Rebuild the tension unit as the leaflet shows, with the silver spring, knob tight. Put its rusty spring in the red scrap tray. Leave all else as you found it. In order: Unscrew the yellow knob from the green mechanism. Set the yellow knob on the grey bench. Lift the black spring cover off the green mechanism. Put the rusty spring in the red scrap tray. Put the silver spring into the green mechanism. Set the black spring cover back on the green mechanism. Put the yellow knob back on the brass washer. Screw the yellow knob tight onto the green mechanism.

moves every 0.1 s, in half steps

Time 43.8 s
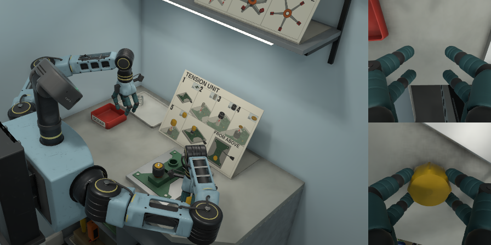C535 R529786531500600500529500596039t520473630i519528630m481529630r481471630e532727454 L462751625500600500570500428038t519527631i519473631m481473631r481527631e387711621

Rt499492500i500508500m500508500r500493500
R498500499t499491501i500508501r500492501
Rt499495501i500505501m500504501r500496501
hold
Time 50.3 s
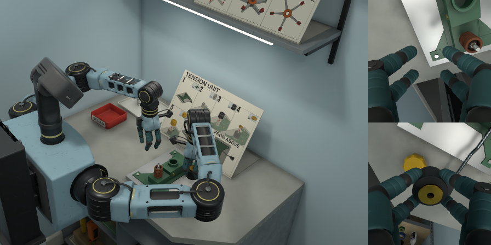C535 R531757539499600500532500595019t520484629i519519630m481519630r481482630e533716465 L489757576499600500542500409031t519524631i519476631m481476631r481524631e420710612

R577500446499528497500i502462476m502462476r502537477 L550512404501520498500
R572500450498526499500i502462476m502462476r502537477 L542510415499518497500
R559500458498522499500i502462476m502462476r502537477 L531508436499512497500
R547500466498518499500i502462476m502462476r502537477 L521504458498508499500
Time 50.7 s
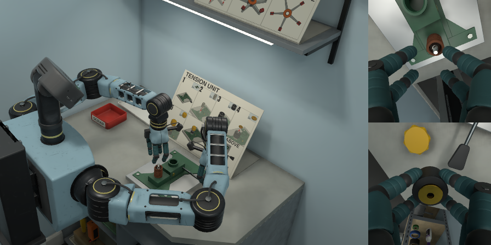C535 R543757530499600500546500589019t520484629i519519630m481519630r481482630e532716457 L497759561499600501533501405031t519524631i519476631m481476631r481524631e432711603

R532498478499512497500i502462476m502462476r502537477 L509502479
R520498485501508498500i503462476m503462476r503537477
Ri503462476m503462476r503537477
R502498497i503462476m503462476r503537477
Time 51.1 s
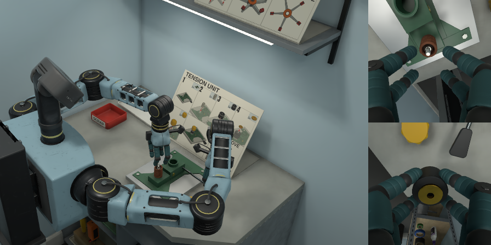C535 R547757528500600501550499586019t520484629i519519630m481519630r481482630e532716454 L498759560499600500531500405031t519524631i519476631m481476631r481524631e434711601

R498498499498500499500i503462476m503462476r503537477
Ri503462476m503462476r503537477
Ri503462476m503462476r503537477
R497498501i503462476m503461476r503537477
Rt497524488i503462476m503461476r503537477
R496498502i503462476m503461476r503537477
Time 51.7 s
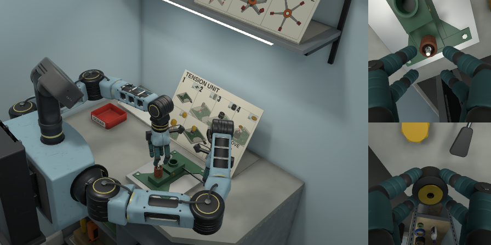C535 R547757528500600500550500586019t520484629i519519630m481519630r481482630e532716454 L498759560500600500531500405031t519524631i519476631m481476631r481524631e434711601

Ri503462476m503461475r503537477 L496498502e497494501
Ri503462476m503461475r503537477
R496498502i503462476m503461475r503537477
Ri503462476m503461475r503537477
Ri503462476m503461476r503537477
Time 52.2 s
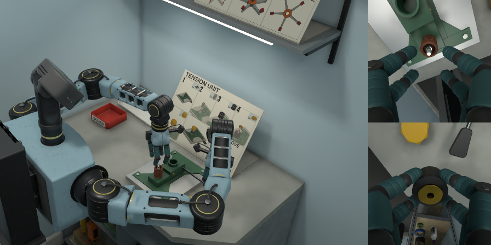C535 R547757528500600500550500586019t520484629i519519630m481519630r481482630e532717455 L498759560500600500531500405031t519524631i519476631m481476631r481524631e434710601

Ri503462476m503461476r503537477
Ri503462476m503461476r504537477 L497502501
Ri504462476m504461476r504537477 L497508501
Ri504462476m504461476r504537477 L497518501
Ri504462476m504461476r504537477 L497530501
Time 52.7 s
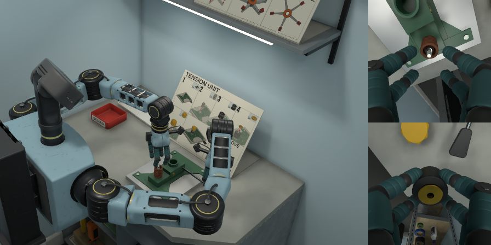C535 R547757528500600500550500586019t520484629i519519630m481519630r481482630e532717455 L498761560500600500531500405031t519524631i519476631m481476631r481524631e434711602

Ri504462476m504461476r504537477 L497538501
Rt496524489i504462476m504461475r504537477 L497544501
Ri504462476m504461475r504537477 L497546501
Ri504462476m504461476r504537477 L497542501
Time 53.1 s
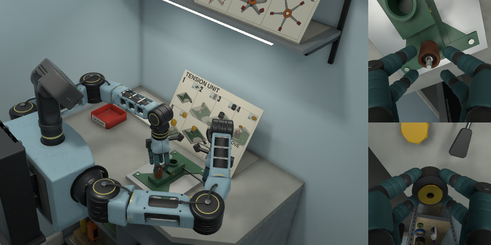C535 R547757528500600500550500586020t520483630i519519630m481519630r481482630e532717455 L498769560499600500531500405031t519524631i519476631m481476631r481524631e434714602

Ri504462476m504461475r504537477 L497534501t500488500i500512500m500512500r500488500
Ri504462476m504461475r504537477 L497524501t500496499i500506499m500506499r500494499
Ri504462476m504461475r504537477 L497514501t500486495i500521492m500521492r500479492
Ri504462476m504461475r504537477 Lt500495500i500505500m500505500r500495500
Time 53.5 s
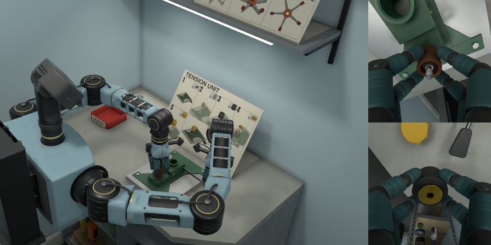C535 R547757528500600500550500586020t520483630i519519630m481519630r481482630e532717455 L498774560499600500531500405010t519514629i519488629m481488629r481512629e434717602

Ri504462476m504461475r504537477 Lt500497501i500500501
Ri504462476m504461475r504537477 Lt500499500i500504499m500504499r500496499
Ri504462476m504461475r504537477 Lt500488493i500522488m500521488r500479488
Ri504462476m504461475r504537477 Lt500478487i500535476m500534476r500466476
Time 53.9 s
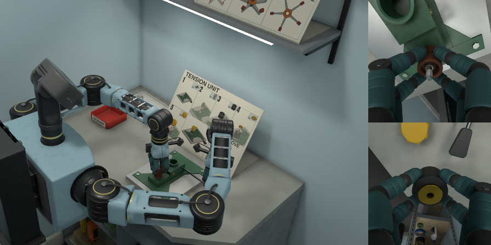C535 R547757528500600500550500586020t520483630i519519630m481519630r481482630e532717455 L498774560500600500531500405006t519512629i519490629m481491629r481510629e434717602

Ri504462476m504461475r504537477 Lt500478487i500534476m500533476r500466476
Ri504462476m504461475r504537477 Lm500529480r500470479
Ri504462476m504461475r504537477 L496494499t499485491i500529479
Ri504462476m504461475r505537477 L497486498t498487492r500470479
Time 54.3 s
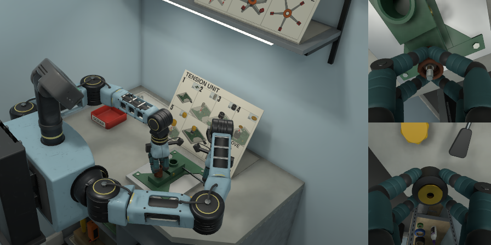C535 R547757528500600500550500586020t520483630i519519630m481519630r481482630e532717455 L498773560500600500531500405000t520504625i519493627m481496626r481507628e434717602

Ri504462476m504461475r505537477 L498470499
Ri505462476m505461475r505537477 L498452499
Ri505462476m505461475r505537477 L497436501e498466499
Ri505462476m505461475r505537477 L494424501
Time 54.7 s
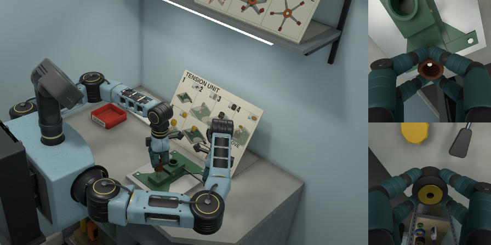C535 R547757528500600500550500586020t520483630i519519630m481519630r481482630e532717455 L498765561500600500531500405000t520505626i519493627m481496627r481508628e434714602

Ri505462476m505461475r505537477 L489424512500498500500
Ri505462476m505461475r505537477 L480434530500494500500
Ri505462476m505461475r505537477 L467452557500488500500
Ri505462476m505461475r505537477 L453472584500482500500
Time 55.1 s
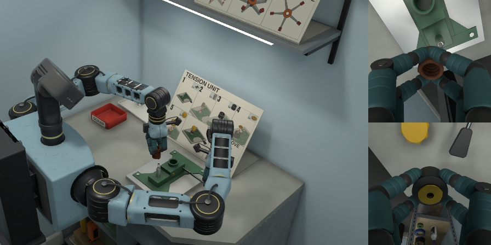C535 R547757528500600500550500586020t520483630i519519630m481519630r481482630e532717455 L494754567500600500536500407000t520505626i519493627m481496627r481508628e430708605

Ri505462476m505461475r505537477 L442490601500478500500
Ri505462476m505461475r505537477 L435500611500476500500
Ri505462476m505461475r505537477 L432504616500474500500e410506548
Ri505462476m505461475r505537477 L433504619501474503500e405504542
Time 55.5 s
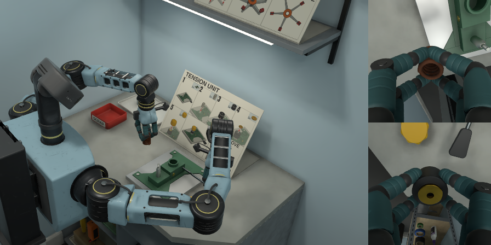C535 R547757528500600500550500586020t520483630i519519630m481519630r481482630e532717455 L484754586501600500549499413000t520505626i519493627m481496627r481508628e415709614

Ri505462476m505461475r505537477 L433504619501474503500e411502532
Ri505462476m505461475r505537477e501498503 L433506619501474503500
Ri505462476m505461475r505537477 L433510619502474501500
Ri505462476m505461475r505537477 L431514617502474501500
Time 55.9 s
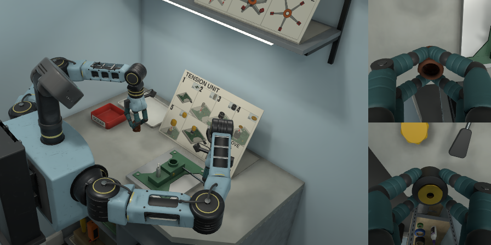C535 R547757528500600500550500586020t520483630i519519630m481519630r481482630e532716455 L472755607500600500563500422000t520505626i519493627m481496627r481508628e399710619

R497498498i505462476m505461475r505537477 L432520616502474501500
Ri505462476m505461475r505537477 L434524617502474501500
Ri505462476m505461475r505537477 L435526615500474500500
Ri505462475m505461474r505537476 L435528615502476501500
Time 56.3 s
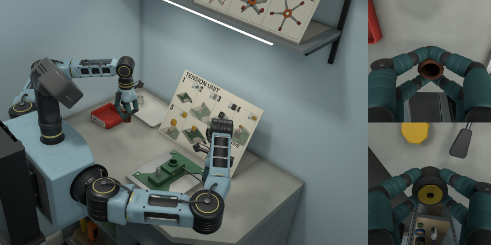C535 R547757528500600500550500586020t520483630i519519630m481519630r481482630e532716454 L461760628500600499574499433000t520505626i519493627m481496627r481508628e386713621

Ri505462475m505461474r506537476 L435528615502476501500
Ri505462476m505461475r506537477 L433530614502474501500
Ri505462476m505461475r506537477 L433528614502474501500
Ri506462476m506461475r506537477 L436528614502474501500
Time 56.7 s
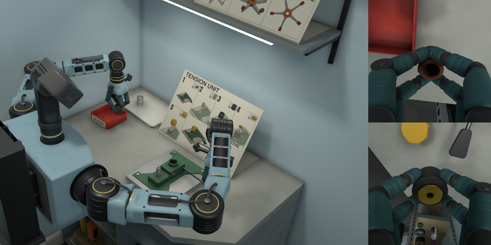C535 R547757528500600500550500586019t520483630i519519630m481519630r481482630e532716454 L449765649500600499584499445000t520505626i519493627m481496627r481508628e379716620

Ri506462475m506461474r506537476 L438526610503476499500
Ri506462475m506461474r506537476 L443524599503478499500
Ri506462475m506461474r506537476 L454520580503482499500
Ri506462475m506461474r506537476 L467512557503486499500
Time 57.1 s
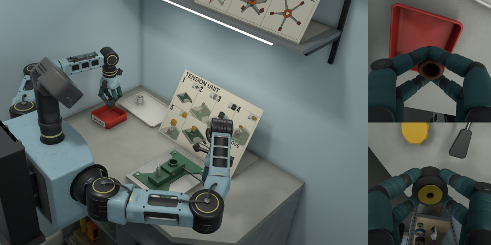C535 R547757528500600500550500586019t520483630i519519630m481519630r481482630e532716454 L440769665500600499590499456000t520505626i519493627m481496627r481508628e378717620

Ri506462475m506461474r506537476 L481506533
Ri506462475m506461474r506537476 L491502513
Ri506462475m506461474r506537476
Ri506462475m506461474r506537476 L498498499502500501500
